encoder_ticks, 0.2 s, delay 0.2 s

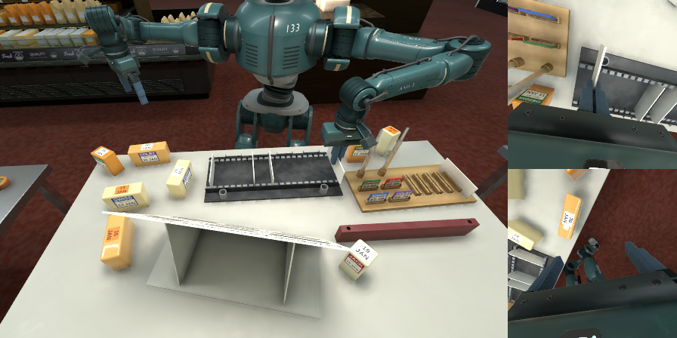R joints 110 95 -89 122 -80 108 -118, 300 -422 233, 0 1 -100, -56 -83 -1, 110. L joints 98 60 -102 122 91 -84 77, 380 238 125, 0 1 -100, 26 -97 -1, 2. Torso joints 419. Base. Camera 894 108 595, -67 -15 -73, -20 98 -2
3295,3134,1040,3435,1143,3282,707,110,3165,2734,890,3438,3080,1088,2919,2,419,0,0,2048

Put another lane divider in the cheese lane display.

3295,3134,1040,3435,1143,3282,708,110,3122,2615,875,3517,3026,1124,3115,0,419,0,0,2048
